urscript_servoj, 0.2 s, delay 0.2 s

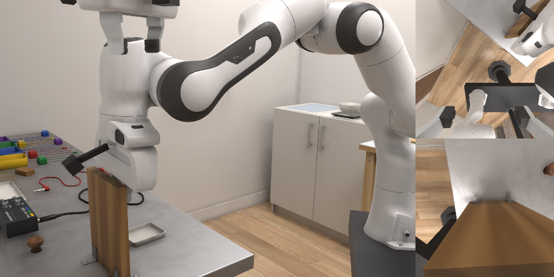R joints 42 36 -1 82 -1 59 -11, 613 118 173, 6 2 -100, 80 -60 4, 20. L joints 3 -24 5 117 2 87 7, 481 293 450, 0 0 -100, 0 -100 0, 80. Camera 243 760 452, 29 -93 -23, -96 -29 0
servoj([0.7374, 0.6278, -0.0233, 1.4274, -0.0180, 1.0272, -0.1972]) # right
rq_move(192) # right
servoj([0.0543, -0.4106, 0.0818, 2.0358, 0.0326, 1.5152, 0.1276]) # left
rq_move(0) # left

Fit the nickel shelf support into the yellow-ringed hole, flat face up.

servoj([0.7344, 0.5257, -0.0279, 1.5764, -0.0280, 1.0119, -0.1928]) # right
